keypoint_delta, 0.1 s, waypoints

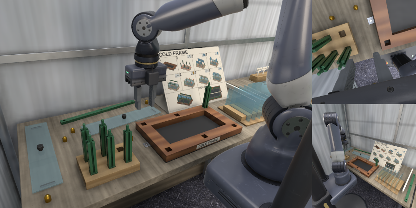R -16 295 571, 0 100 1, 86 -1 51, 35. Base. Camera 504, 3 46 89, 100 -6 0

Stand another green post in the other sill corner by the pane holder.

R470510465499499500499499500 B500500500
